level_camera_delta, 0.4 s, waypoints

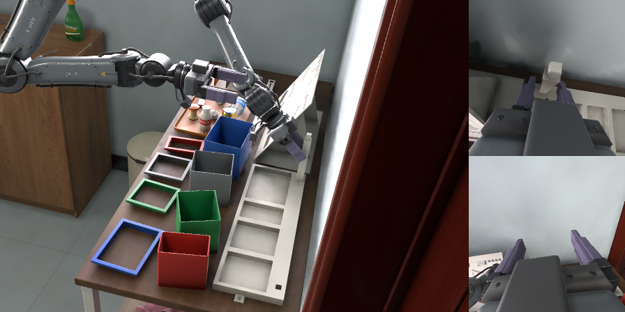R 59 602 1102, 97 4 -22, -22 0 -97, 94. L 285 887 1249, 69 70 -16, -22 0 -97, 44. Base. Camera 1797, 5 59 80, 100 -9 0

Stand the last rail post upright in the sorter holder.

R500500500 L490343531501484507500 B500500500
